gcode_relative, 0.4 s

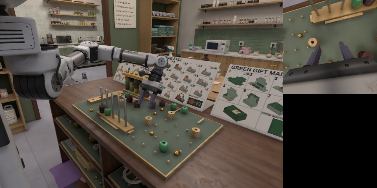R 661 -30 91, -50 0 -86, -1 100 0, 57. Base. Camera 137 -560 431, 64 68 -36, 73 -69 1

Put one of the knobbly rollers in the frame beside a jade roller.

G91 G1 X60.3 Y-64.9 Z-1.4
